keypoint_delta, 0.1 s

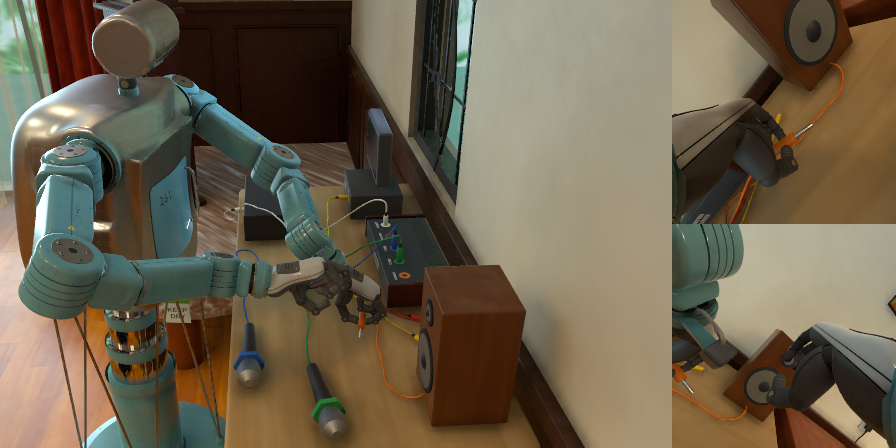R 12 668 992, 67 74 6, 74 -67 7, 14, tips 17 26 106, 17 68 108, 6 43 74. L 63 812 1121, 6 100 2, -99 6 10, 2, tips 18 -34 106, 18 -58 108, 6 -43 64. Base. Camera 862, 0 46 89, 100 -1 0

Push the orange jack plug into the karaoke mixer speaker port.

R500500500497503500503497501t500500500i500500500m500500499 L500471495527491549518490547t501493497i502509495m500499499 B500500500
